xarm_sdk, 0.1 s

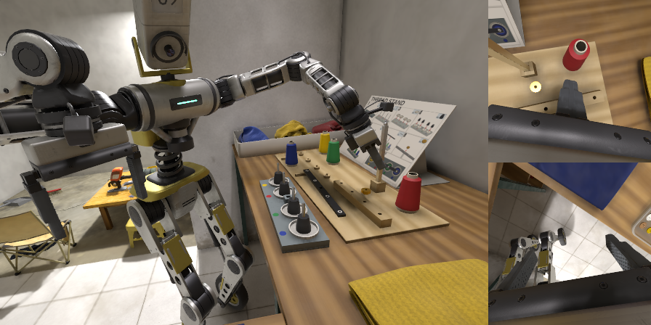R 310 -347 1037, 0 0 -100, 0 -100 0, 110. L 599 240 943, 47 19 -86, 38 -92 0, 0. Base. Camera 681 -445 1208, -60 72 -35, 79 61 -9
right.set_servo_cartesian([310.3, -347.3, 1037.2, 180.0, 0.0, 0.0])
right.set_gripper_position(850)
left.set_servo_cartesian([599.0, 240.0, 943.2, 179.9, -30.4, 22.4])
left.set_gripper_position(0)
base.move(0.0, 0.0, 0.0)

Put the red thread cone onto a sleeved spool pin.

right.set_servo_cartesian([310.3, -347.4, 1037.4, 180.0, 0.0, 0.0])
left.set_servo_cartesian([601.1, 240.5, 943.2, 180.0, -30.3, 22.3])
left.set_gripper_position(309)
base.move(-0.2, 0.0, 0.0)
